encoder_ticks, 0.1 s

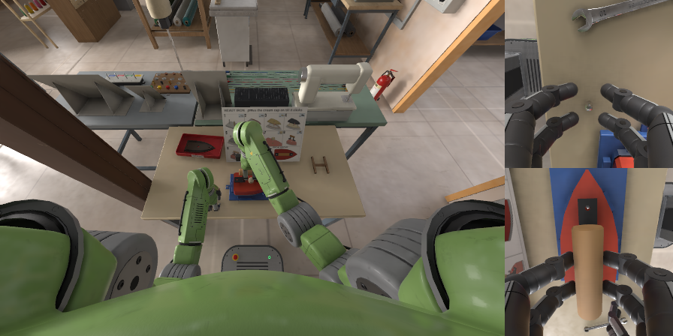R joints -29 -7 57 61 120 147 -32, 456 11 166, 0 -2 -100, -100 -3 0, 23, tips 18 -20 146, 18 20 146, -18 19 146, -18 -20 146. L joints -3 -28 32 97 136 126 -40, 359 183 39, 0 -1 -100, 100 3 0, 23, tips 18 20 146, 18 -20 146, -18 -19 146, -18 19 146. Torso joints 847. Base. Head 0 60. Camera 99 2 827, 50 0 -87, 0 -100 0
1713,1973,2699,2746,3410,3722,1685,23,18,-20,146,18,20,146,-18,19,146,-18,-20,146,2014,1735,2408,3149,3598,3476,1598,23,18,20,146,18,-20,146,-18,-19,146,-18,19,146,847,0,0,2048,2049,2732

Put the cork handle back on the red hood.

1715,1971,2698,2751,3412,3721,1686,8,18,-5,140,18,-2,137,-18,-4,136,-18,2,137,2012,1736,2407,3148,3596,3474,1600,23,18,19,147,18,-19,146,-18,-19,146,-18,19,146,847,0,0,2048,2049,2731
